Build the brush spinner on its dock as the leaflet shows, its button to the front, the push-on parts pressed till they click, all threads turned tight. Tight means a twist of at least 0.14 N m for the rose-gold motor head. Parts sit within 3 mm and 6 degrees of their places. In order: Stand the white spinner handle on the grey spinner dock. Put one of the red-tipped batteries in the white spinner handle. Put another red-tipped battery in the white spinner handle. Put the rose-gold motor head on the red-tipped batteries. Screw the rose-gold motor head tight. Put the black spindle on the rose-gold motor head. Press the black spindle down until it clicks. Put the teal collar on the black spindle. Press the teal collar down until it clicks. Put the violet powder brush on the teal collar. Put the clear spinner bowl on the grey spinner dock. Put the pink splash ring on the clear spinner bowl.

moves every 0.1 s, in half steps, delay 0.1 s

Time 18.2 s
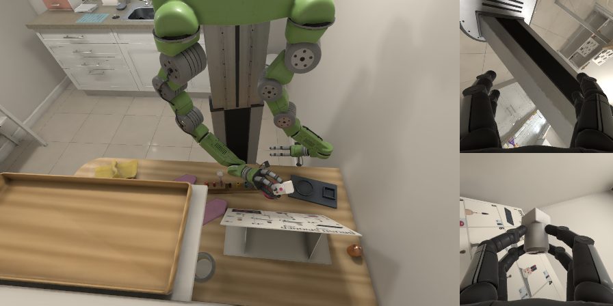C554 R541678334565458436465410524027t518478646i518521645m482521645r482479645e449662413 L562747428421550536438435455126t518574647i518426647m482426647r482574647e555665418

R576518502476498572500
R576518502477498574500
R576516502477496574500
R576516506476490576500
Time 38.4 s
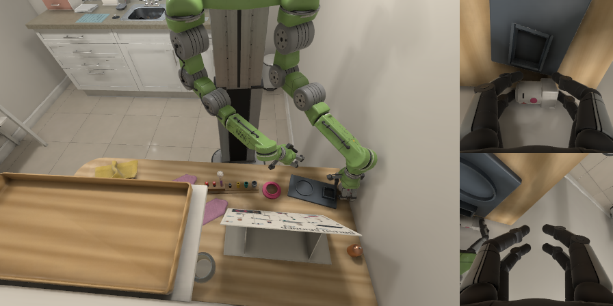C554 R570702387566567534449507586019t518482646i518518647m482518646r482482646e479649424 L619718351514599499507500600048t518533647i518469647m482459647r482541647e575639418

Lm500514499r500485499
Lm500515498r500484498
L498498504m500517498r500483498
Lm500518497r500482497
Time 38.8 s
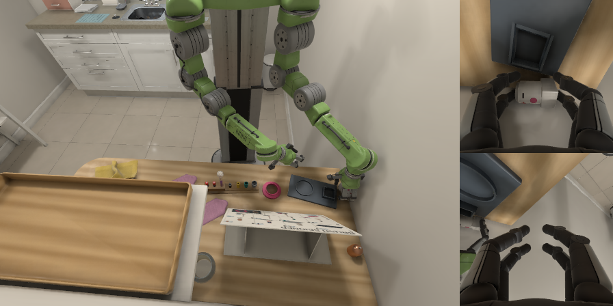C554 R570702387566567534449507586019t518482646i518518647m482518646r482482646e479649424 L620718351514599499506500600052t518534647i518466647m482459647r482540647e575639418

R497490500497500500500 Lm500519497r500481497
R497478492494498499500 L498498501m500520497r500480497
R496454481487496499500 Lm500521496r500479496
R498428470480496500500 Lm500523496r500478496
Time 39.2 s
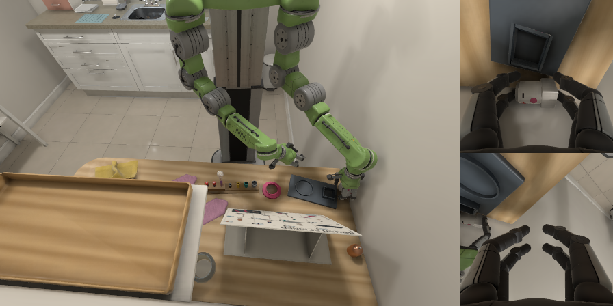C554 R569699385566568532448510585019t518482646i518518647m482518646r482482646e479648424 L620719351514599499506500600052t518534647i518466647m482460647r482540647e575640418

R496404461473496500500 Lm500524496r500477496
R495388452469494498500 Lm500525495r500475495
R492378449464494499500 Lm500526495
R492376449464496499500 Lm500527494r500473494
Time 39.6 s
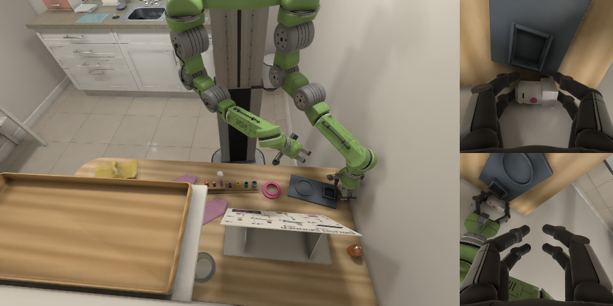C554 R569679375566573520445527579019t518482646i518518647m482518646r482482646e479643423 L620719351514599499506500600052t518534647i518466647m482460647r482540647e575640418

R494376450464496499500e512466482 Lm500528494r500472494
R492376451463496500500e517470475 Lm500529493r500471493e502500499
R489376451463498500500 Lm500530493r500470493
R489374451464498499500 Lm500531492r500469492
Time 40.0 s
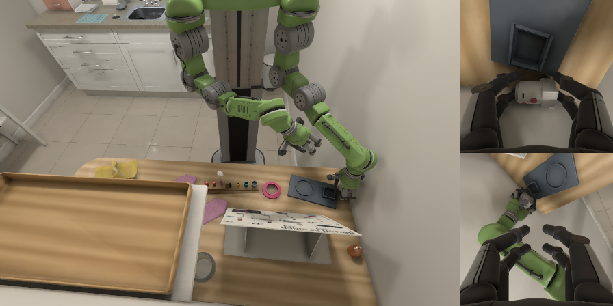C554 R568653364566575502444547568019t518482646i518518647m482518646r482482646e482636420 L620719351514599499506500600052t518534647i518466647m482460647r482540647e575640418

R490376453464498499500 Lm500532492
R490378453463500500500 Lm500533492r500468492
R491384457464500499500 Lm500534491r500467491
R491398464469500498500 Lm500535491r500466491
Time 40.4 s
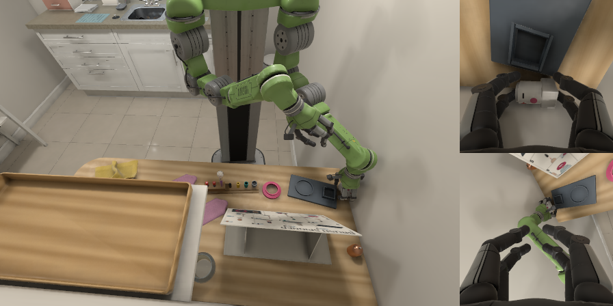C554 R566627353566573483443564552019t518482646i518518647m482518646r482482646e485626414 L620719351514599499506500600052t518534647i518466647m482460647r482540647e575640418

R490422473476500498500 Lm500536490r500465490
R493446483484500499500 Lr500464489
R494472492490502500500 Lm500537489r500463489
R497488500 Lm500538488r500462488
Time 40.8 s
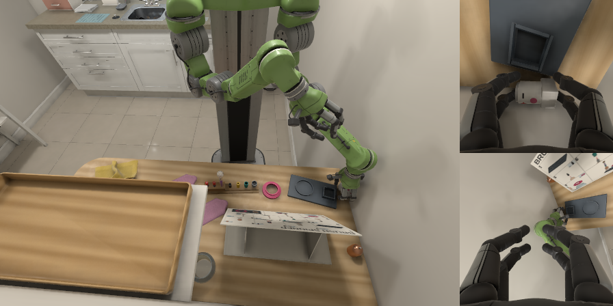C554 R565612347567569473444571542019t518482646i518518647m482518646r482482646e487620411 L620719351514599499506500600052t518534647i518466647m482460647r482540647e575640418

Lm500539488
Re507504493 Lm500540488r500461488
Lm500541487r500460488
Lm500542487r500460487
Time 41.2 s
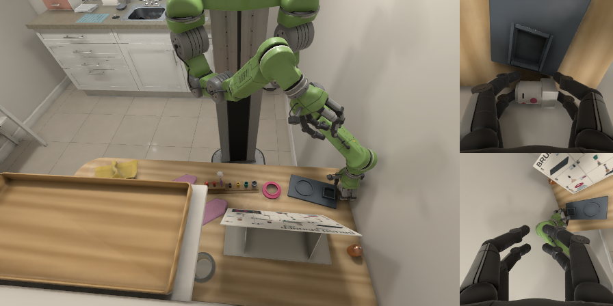C554 R565612346567569471444572542019t518482646i518518647m482518646r482482646e488620410 L620719351514599499506500600052t518534647i518466647m482460647r482540647e575640418

Lr500459487
L497494502m500543487r500458487
L497490502
L497482502m500543486r500457486
L494474502
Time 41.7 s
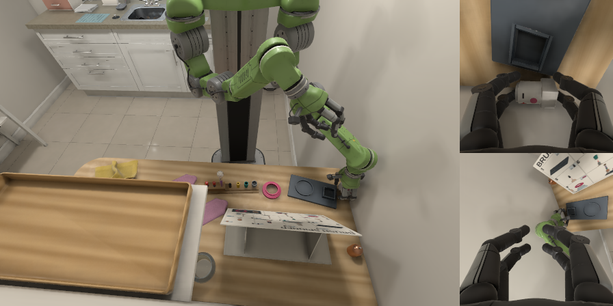C554 R565612346567569471444572542019t518482646i518518647m482518646r482482646e488620410 L619718351514599499506500600052t518534647i518466647m482460647r482540647e575639418

L482464503503502500500
L469458505506508501500
L447458512511518505500
L423462516519530506500
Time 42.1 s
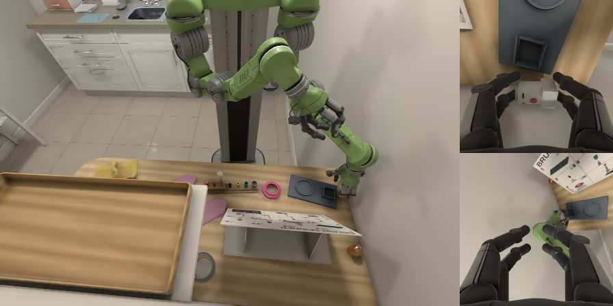C554 R565612346567569471444572542019t518482646i518518647m482518646r482482646e488620410 L615710352513599501510497599052t518534647i518466647m482460647r482540647e573637419

L399470521527546510500
L384480524534560513500
L377490528535570514500
L377498528533574515500
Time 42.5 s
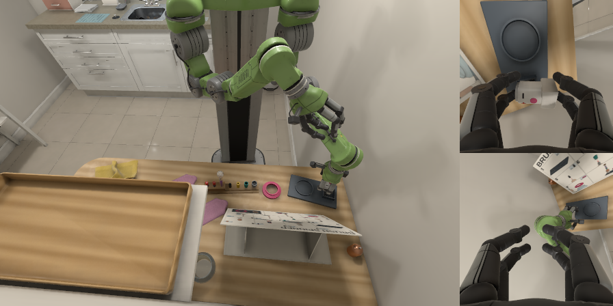C554 R565612347567569471444572542019t518482646i518518647m482518646r482482646e488620410 L594705356510598517545481587052t518534647i518466647m482460647r482539647e567632419

L377506532530576518500
L381510534526576518500
L388514539513574518500
L395516546501570519500
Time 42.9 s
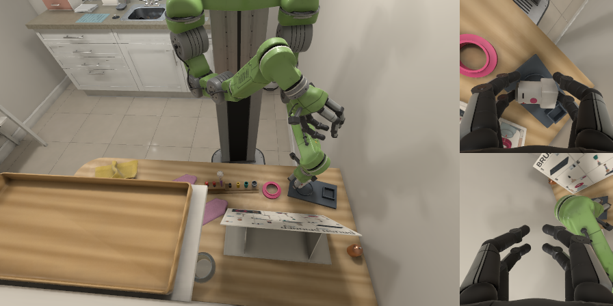C554 R565612346567569471444572542019t518482646i518518647m482518646r482482646e488620410 L569706362512595529585475546052t518534647i518466647m482460647r482539647e558632419

L409520556488562518500
R498498504 L426520561476552518500
L443516564467542519500
L456510562460534519500
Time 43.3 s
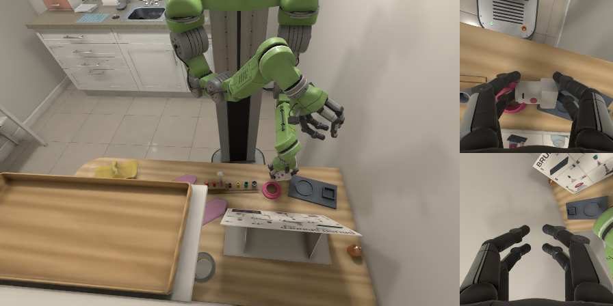C554 R565612346567569471444572542019t518482646i518518647m482518646r482482646e488620410 L551710373510599513599489508052t518534647i518466647m482460647r482539647e554643438

L469510552462524515500
L479510542469516512500
L485514531477510509500
L491518519486506505500
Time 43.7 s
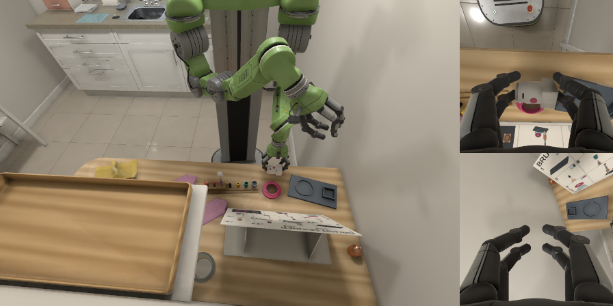C554 R565612347567569471444572541019t518482646i518518647m482518646r482482646e488620410 L545713382500599487600499493052t518534647i518466647m482460647r482539647e557647464

L496518508494504502500
L498514504
L500508503
L498502501
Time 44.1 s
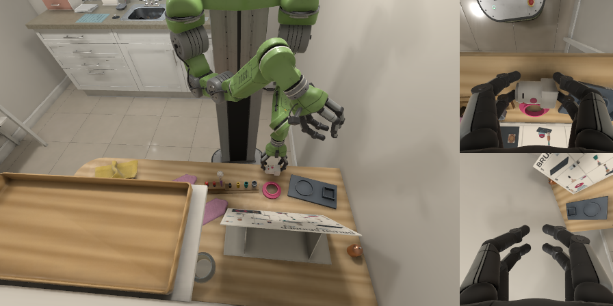C554 R565612346567569471444572542019t518482646i518518647m482518646r482482646e488620410 L544717384498598482600500490052t518534647i518466647m482460647r482539647e559649471

hold
hold
hold
L498502501e500508500
L498506501
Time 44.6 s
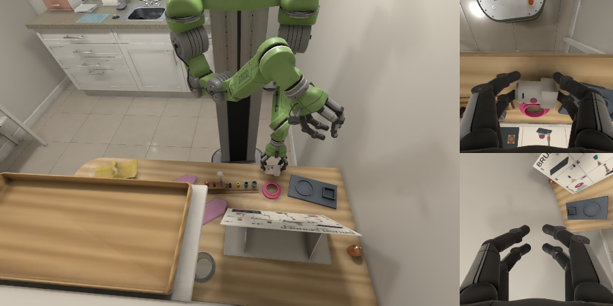C554 R565612346567569471444572542019t518482646i518518647m482518646r482482646e488620410 L544717383498598482600500491052t518534647i518466647m482460647r482539647e559650470

L498512501
L498514501
L500514503
L498510501
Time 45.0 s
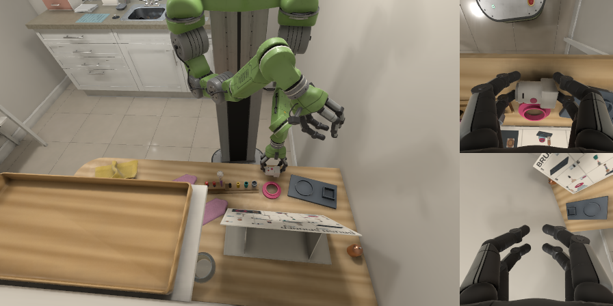C554 R565612346567569471444572542019t518482646i518518647m482518646r482482646e488620410 L544720383498598482600500491052t518534647i518466647m482460647r482539647e558651470

L498506501
hold
hold
hold
L498500501t500507500i500493500m500537489r500463489
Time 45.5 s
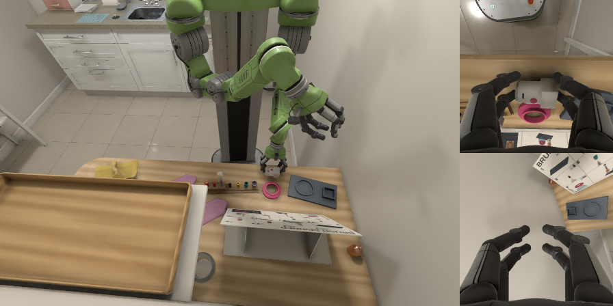C554 R565612346567569471444572542019t518482646i518518647m482518646r482482646e488620410 L544721383498598482600500491052t518534647i518466647m482460647r482539647e558652470

Lt500513500i500487500m500532492r500469492
Lt500513500i500486500m500528494r500472494
Lm500527494r500474494e500506503
Lm500525495r500475495
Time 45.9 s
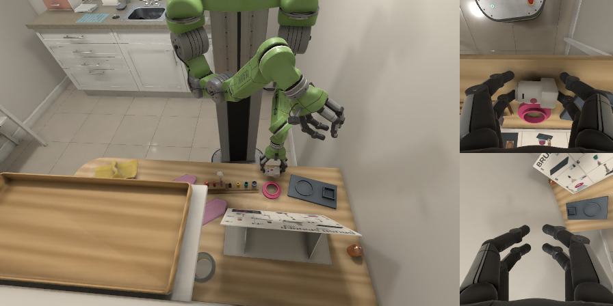C554 R565612346567569471444572542019t518482646i518518647m482518646r482482646e488620410 L544721383498598482600500491077t518547647i518454647m482460647r482540647e558652470

Lm500523495r500477495
Lm500522496r500478496
Lm500520496r500480496
Lm500518497r500482497
Lm500517497r500483497
Lm500515497r500485497
Lm500514498r500487498
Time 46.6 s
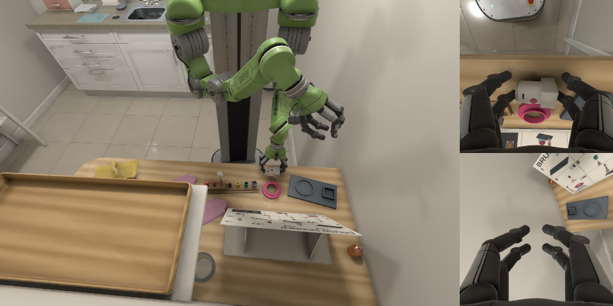C554 R565612346567569471444572542019t518482646i518518647m482518646r482482646e488621410 L544721383498598482600500491081t518548647i518452647m482460647r482540647e558653470

Lm500512498r500488498
Lm500510499r500490499
Lm500509499r500491499
Lm500507499r500493499
Lm500506499r500494499
Lm500504500r500496500
Lm500503500r500497500
Lm500501500r500498500
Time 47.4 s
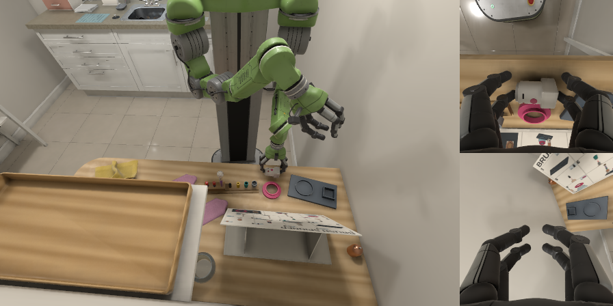C554 R565612346567569471444572542019t518482646i518518647m482518646r482482646e488621410 L544721383498598482600500491081t518548647i518452647m482459646r482541646e558653470

Lm500501500r500499500
Lm500499500r500501500
Lm500498500r500502500
Lm500497500r500503500
Lm500495500r500505500
Lm500495500r500505500
Lm500496500r500504500
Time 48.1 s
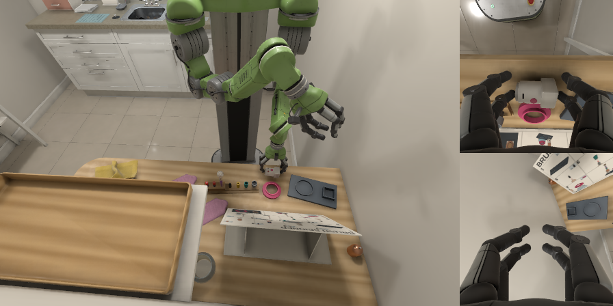C554 R565612346567569471444572542019t518482646i518518647m482518646r482482646e488621410 L544721383498598482600500491081t518548647i518452647m482455647r482545646e558653470

hold
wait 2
L498498504
hold
L498498501
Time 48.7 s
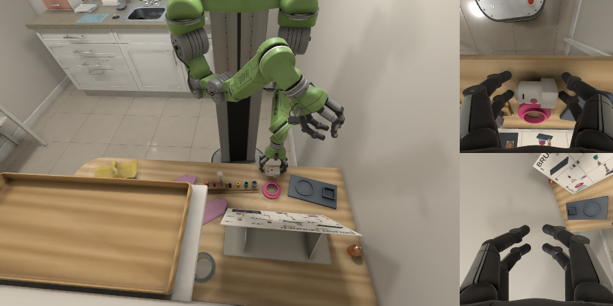C554 R565612346567569471444572542019t518482646i518518647m482518646r482482646e488621410 L544721383498598482600500491081t518548647i518452647m482452647r482548647e558653470

Le500524503
hold
L498498501
L498492501
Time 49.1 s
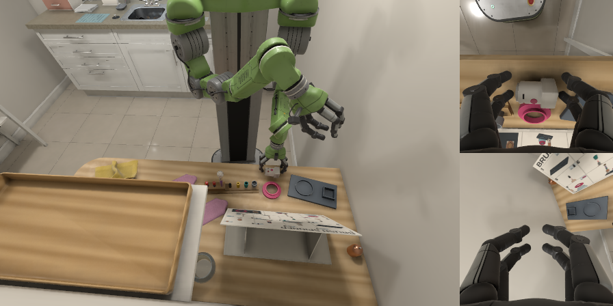C554 R565612346567569471444572542019t518482646i518518647m482518646r482482646e488621410 L544721383498598482600500491081t518548647i518452647m482452647r482548647e558654470

L498484501
L498474501
L498462501502502499500
L498454497506512495500
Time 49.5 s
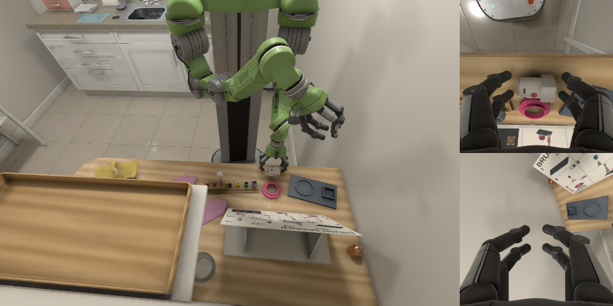C554 R565612346567569471444572542019t518482646i518518647m482518646r482482646e488621410 L544717383498598482600500491081t518548647i518452647m482452647r482548647e559653470

L496454491512526489500
L493464487517544483500
L489476485521562475500
L489484488523574471500
